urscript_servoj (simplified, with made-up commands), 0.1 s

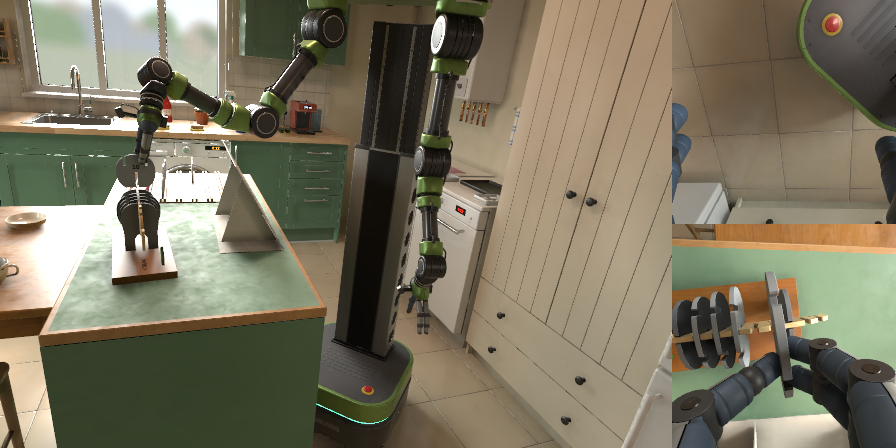R joints 29 30 87 30 -99 105, 617 -487 1137, 7 -24 -97, -63 -76 14, 0, tips 0 -8 145, 12 8 147, -12 8 146. L joints 35 -9 40 0 -66 0, 145 266 628, 8 5 -100, -82 -56 -10, 126, tips 0 75 145, 12 -74 147, -12 -74 147. Torso joints 803. Base. Camera 1456 514 1427, -86 -39 -34, -44 89 9
right: servoj([0.5114, 0.5277, 1.5220, 0.5222, -1.7277, 1.8325])
right: rq_move(255)
right: set_thumb([0.000, -0.008, 0.145])
right: set_index([0.012, 0.008, 0.147])
right: set_middle([-0.012, 0.008, 0.146])
left: servoj([0.6131, -0.1532, 0.7034, -0.0069, -1.1512, -0.0080])
left: rq_move(0)
left: set_thumb([0.000, 0.075, 0.145])
left: set_index([0.012, -0.074, 0.147])
left: set_middle([-0.012, -0.074, 0.147])
set_torso([0.803])
set_base([0.000, 0.000, 0.0000])

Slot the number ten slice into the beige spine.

right: servoj([0.5142, 0.5127, 1.5341, 0.5284, -1.7042, 1.8410])
right: set_thumb([0.000, 0.014, 0.133])
right: set_index([0.012, -0.014, 0.135])
right: set_middle([-0.012, -0.011, 0.136])
set_base([0.000, 0.000, -0.0002])
